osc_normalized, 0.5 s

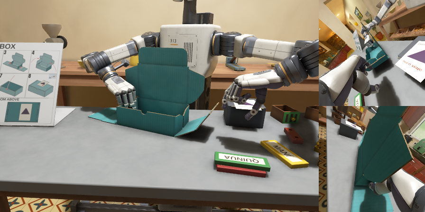R 543 -11 28, -8 24 -97, 31 93 20, 0, tips 11 41 123, 17 50 125, 6 45 63, -10 43 56, -22 42 50. L 551 358 96, 2 -31 -95, -6 95 -31, 34, tips 15 -13 124, 15 -80 125, 7 -44 74, -10 -40 66, -22 -39 60. Base. Camera 1151 444 287, -83 -46 -31, -49 87 1

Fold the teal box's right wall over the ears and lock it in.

[-0.005, -0.001, 0.000, 0.000, 0.000, 0.000, 0.99, 0.000, 0.000, 0.000, 0.000, 0.000, 0.000, 0.000, 0.000, 0.000, 0.000, 0.000, 0.000, 0.000, 0.000, 0.000, 0.000, -0.020, -0.247, -0.139, -0.006, 0.001, 0.30, 0.000, 0.000, 0.000, 0.000, 0.000, 0.000, 0.000, 0.000, 0.000, 0.000, 0.000, 0.000, 0.000, 0.000, 0.000, 0.000, 0.000, 0.000]
